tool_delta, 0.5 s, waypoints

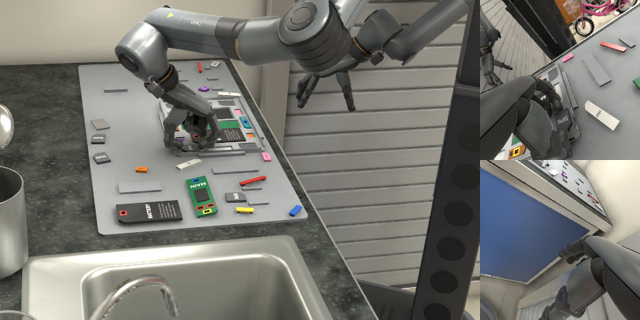R 244 779 1733, 0 100 0, -99 0 16, 96, tips 17 -13 122, 29 106 123, 6 107 125, -18 107 121. L -60 716 1359, -5 100 -4, -92 -7 -38, 16, tips 17 -23 108, 26 -67 109, 6 -45 63, -14 -43 56. Camera 1546, 2 48 88, 100 -5 0

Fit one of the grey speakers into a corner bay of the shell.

R500500500t500500500i500500500m500500500r500500500 L501501501500500500501t500501500i500499500m500500500r500500500
